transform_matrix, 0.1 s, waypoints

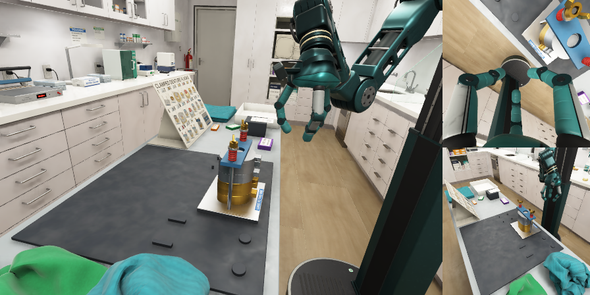R 406 309 1135, 1 0 -100, 14 -99 0, 47, tips 0 -32 153, 27 16 152, -27 16 152. Base. Camera 522 826 1287, 10 -92 -38, -99 -13 5
matrix: 0.990 0.139 0.005 0.406 0.139 -0.990 -0.003 0.309 0.005 0.004 -1.000 1.135; gripper: 0.047; thumb: 0.000 -0.032 0.153; index: 0.027 0.016 0.152; middle: -0.027 0.016 0.152
base: 0.000 0.000 0.000

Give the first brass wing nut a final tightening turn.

matrix: 0.990 0.140 -0.001 0.404 0.140 -0.990 -0.005 0.309 -0.002 0.005 -1.000 1.135; thumb: 0.000 -0.032 0.152; index: 0.028 0.016 0.152; middle: -0.026 0.015 0.153
